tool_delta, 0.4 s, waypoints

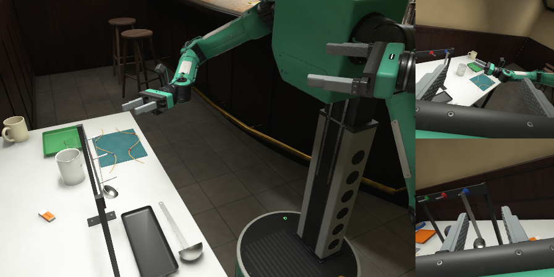R -231 429 878, -65 -4 -76, -76 11 64, 50. L 213 195 580, -85 7 52, 50 -21 84, 110. Camera 749, 0 52 85, 100 1 0

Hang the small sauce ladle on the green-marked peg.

R452437595459466498500 L500500499500500500500
